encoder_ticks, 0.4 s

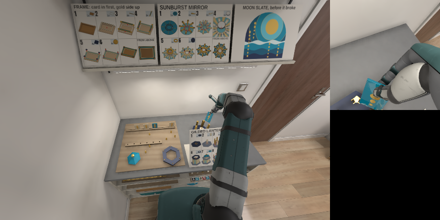R joints 21 53 67 38 39, 715 -222 1033, 1 41 -91, 55 -76 -33, 0, tips 15 40 125, 16 55 126, 7 44 66. Torso joints 748. Base. Camera 23 173 1706, 74 1 -68, 1 -100 0
2292,2655,2810,2480,2497,0,15,40,125,16,55,126,7,44,66,748,0,0,2048

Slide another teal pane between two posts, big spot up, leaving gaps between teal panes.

2296,2680,2778,2515,2546,0,17,48,122,17,47,124,7,44,67,748,0,0,2048
